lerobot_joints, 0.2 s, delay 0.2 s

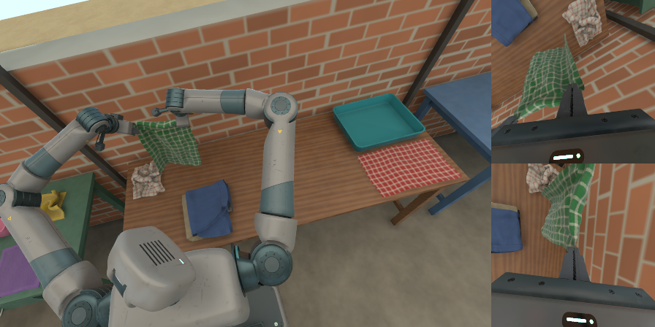R joints 113 25 -95 95 -99 74 -12, 736 -49 500, 56 14 -82, 83 -11 55, 2. L joints 105 37 -83 99 -104 83 -142, 738 172 500, 56 -9 -82, 37 92 15, 3. Torso joints 795. Base. Camera -53 -218 1198, 56 -4 -83, -23 -97 -11
{"right_j1.pos": 113.1, "right_j2.pos": 24.8, "right_j3.pos": -95.1, "right_j4.pos": 95.4, "right_j5.pos": -99.2, "right_j6.pos": 73.8, "right_j7.pos": -12.4, "right_grip.pos": 2, "left_j1.pos": 105.0, "left_j2.pos": 37.2, "left_j3.pos": -82.9, "left_j4.pos": 99.0, "left_j5.pos": -103.7, "left_j6.pos": 83.2, "left_j7.pos": -142.2, "left_grip.pos": 2, "t1.pos": 795.0, "forward.pos": 0.0, "left.pos": 0.0, "turn_left.pos": 0.0}

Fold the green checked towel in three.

{"right_j1.pos": 113.0, "right_j2.pos": 25.3, "right_j3.pos": -95.1, "right_j4.pos": 95.7, "right_j5.pos": -99.3, "right_j6.pos": 73.5, "right_j7.pos": -12.6, "right_grip.pos": 0, "left_j1.pos": 105.0, "left_j2.pos": 36.7, "left_j3.pos": -82.9, "left_j4.pos": 98.8, "left_j5.pos": -103.7, "left_j6.pos": 83.4, "left_j7.pos": -142.0, "left_grip.pos": 0, "t1.pos": 795.0, "forward.pos": 3.4, "left.pos": -27.9, "turn_left.pos": 0.0}
